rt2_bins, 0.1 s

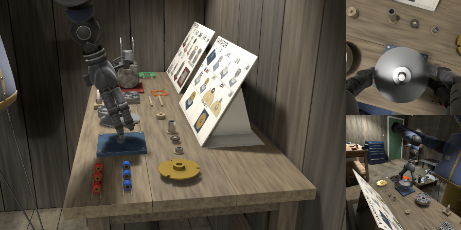R 583 -70 87, 27 12 -96, 43 -90 1, 104, tips 0 -67 177, 15 59 178, -15 59 178. Base. Camera 827 -1050 456, -9 94 -34, 100 9 0

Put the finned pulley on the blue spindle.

0 128 128 118 128 128 128 107 128 128 128 128 128 128 128 128 128 128 128 128
